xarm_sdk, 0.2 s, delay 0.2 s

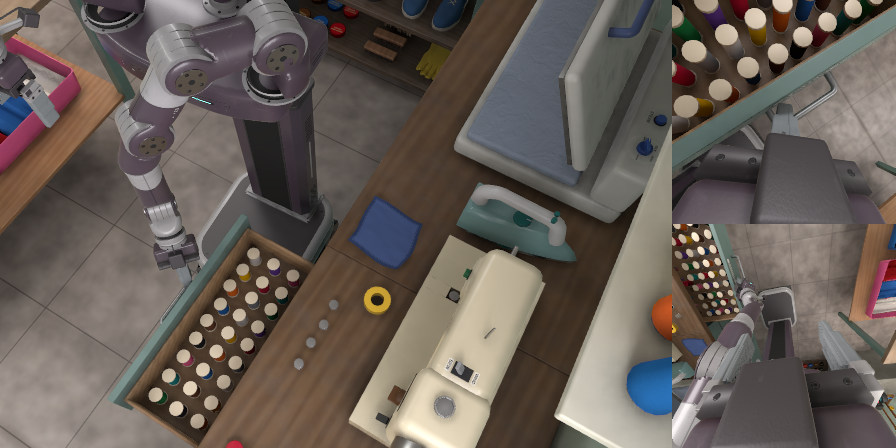R 354 -131 1297, 0 0 -100, 0 -100 0, 94. L 401 88 778, 42 39 -82, 70 -71 2, 0. Camera 647 612 2099, -38 -19 -91, -46 89 0
right.set_servo_cartesian([354.0, -131.3, 1297.1, -179.9, 0.0, 0.0])
right.set_gripper_position(850)
left.set_servo_cartesian([400.6, 88.2, 777.5, 178.7, -34.6, 45.3])
left.set_gripper_position(0)

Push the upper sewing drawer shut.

right.set_servo_cartesian([354.1, -131.1, 1297.2, -180.0, 0.0, 0.0])
left.set_servo_cartesian([410.7, 181.1, 774.0, 178.9, -41.8, 60.5])
